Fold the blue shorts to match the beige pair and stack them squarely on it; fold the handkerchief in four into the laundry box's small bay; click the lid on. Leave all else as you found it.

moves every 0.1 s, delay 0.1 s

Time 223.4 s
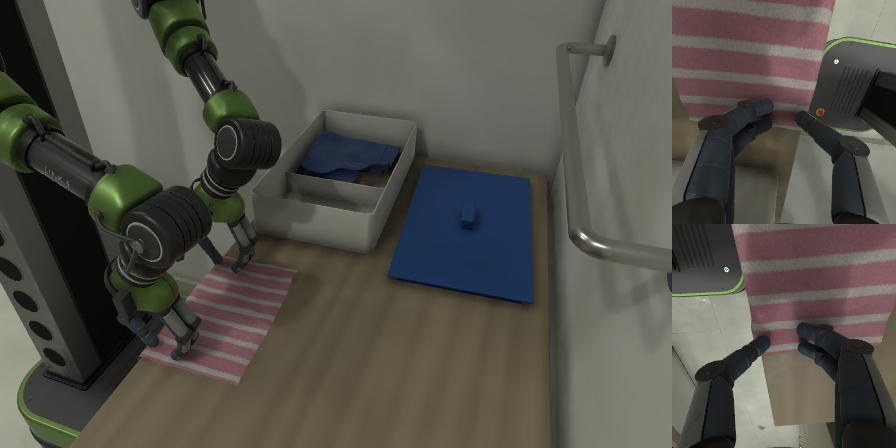C535 R443638369505600503596496473029t500476645i512522646m488523646e386546396 L456638416502600497404503527024t500521646i512480647m488480646e429539476

R500501501 L500501501
R500502501 L500502501
R499502501 L499502501
R499503501 L499502501
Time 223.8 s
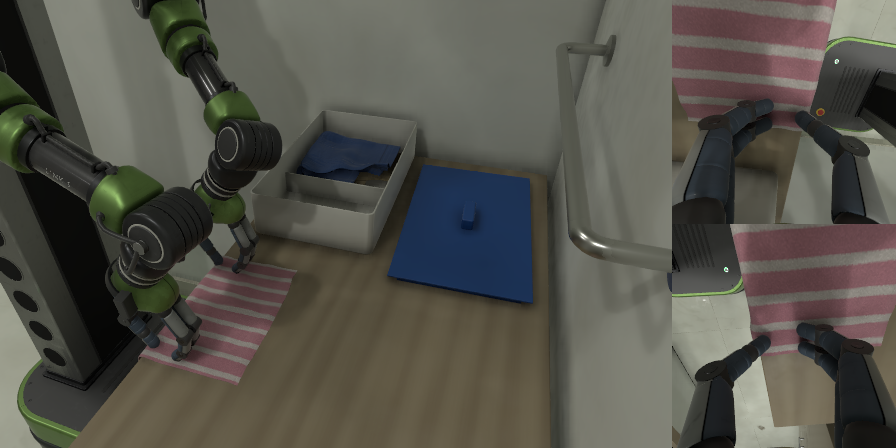C535 R443639369505600503596496473029t500476645i512522646m488523646e386546396 L456639416502600497404503527024t500521645i512480647m488480646e429539475

hold
R500502500 L500502500
Rt500502500i500498500m500499500
Rt500506498i500495499m500495499
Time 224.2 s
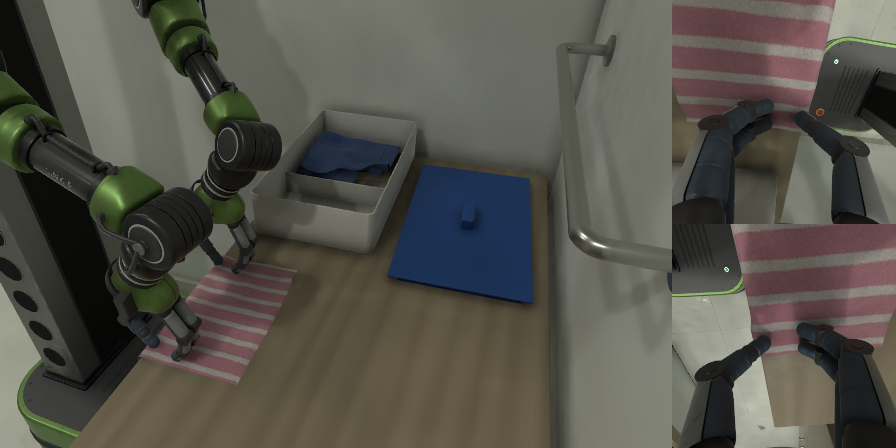C535 R443639369504600503596497473028t500477645i512522646m488523646e387546396 L456639416502600497404503527023t500520645i512480647m488480646e430538475

Rt500510497i500493498m500492498
R499501501i500494498 L500502501
Rt500503500i500497500m500497500
Ri500500501m500500501
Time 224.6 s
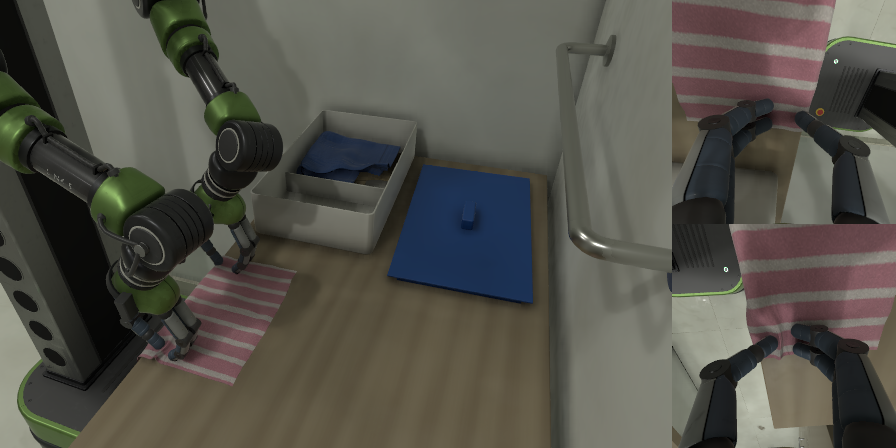C535 R443639369505600503596496473013t500486642i512515645m488516645e386546396 L456639416502600497404502527024t500521645i512480647m488480646e430538475

Rt500498502m500501501 Lt500501501
hold
Rt500498502m500501501
Rt500498501
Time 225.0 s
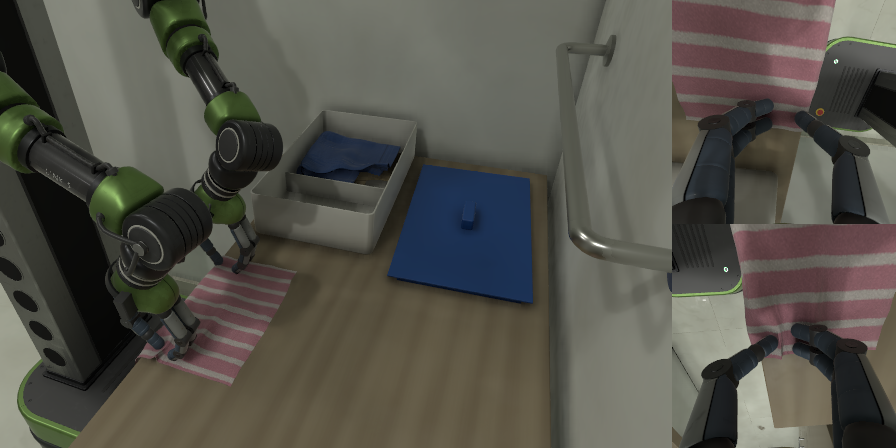C535 R443639369505600503596496473014t500485644i512516646m488517646e386546396 L456639416502600497404503527024t500521645i512480647m488480646e430538475

hold
hold
Ri500500501
Rt500498501
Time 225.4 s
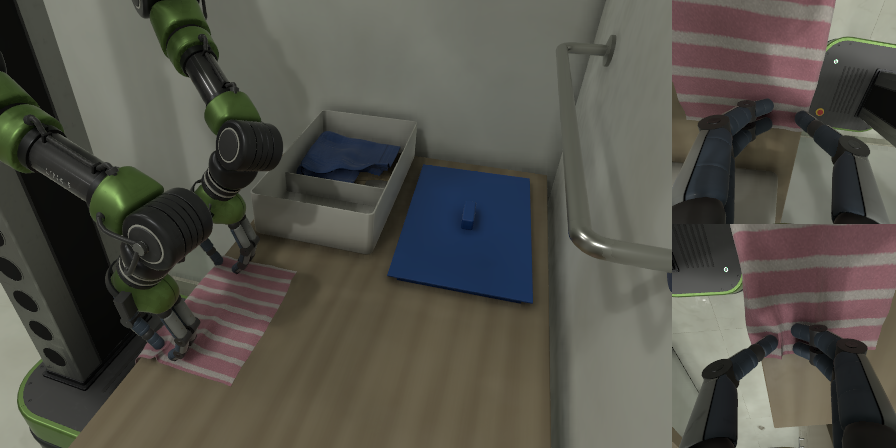C535 R443639369505600503596496473015t500484644i512516646m488517646e386546396 L456639416502600497404502527024t500521645i512480647m488480646e430538475

hold
Lt500501501
Rt500499500i500499499m500499500 Lt500498501i500503500m500502500
Rt500509497i500492497m500492498 Lt500495500i500505500m500504500
